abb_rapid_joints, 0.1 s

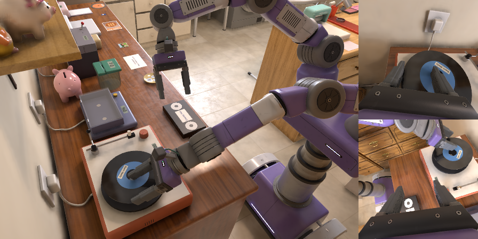R joints 10 44 -10 58 25 79 76, 578 -238 235, 9 59 -80, 99 -15 0, 73. L joints -30 87 -49 42 62 11 147, 787 -51 118, 82 -18 -54, -22 -98 -1, 66. Torso joints 212. Camera 859 302 706, -35 -63 -69, -89 46 3
T_ROB_R: MoveAbsJ [10.1,43.9,-10.3,58.2,24.9,79.3,75.6], vmax, fine, tool0;
T_ROB_R: g_MoveTo 73.5;
T_ROB_L: MoveAbsJ [-30.2,87.4,-48.5,41.6,62.1,11.0,147.5], vmax, fine, tool0;
T_ROB_L: g_MoveTo 66.4;
Set_torso [211.9];

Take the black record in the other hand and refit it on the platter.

T_ROB_R: MoveAbsJ [10.1,43.8,-10.3,58.3,24.9,79.3,75.5], vmax, fine, tool0;
T_ROB_L: MoveAbsJ [-29.7,88.8,-47.8,41.2,62.2,9.6,146.6], vmax, fine, tool0;
T_ROB_L: g_MoveTo 63.9;
